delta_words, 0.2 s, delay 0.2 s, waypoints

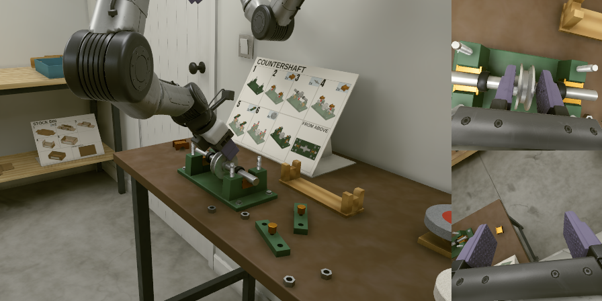R -109 -17 1451, -73 64 -22, -27 1 96, 94. L 8 344 942, 52 77 37, 58 0 -81, 31. Base. Camera 437, 1 34 94, 100 -2 0

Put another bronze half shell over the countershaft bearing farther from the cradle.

R right 0 L left 17 up 28 away 25 tipaway 0 open 19 B500500500
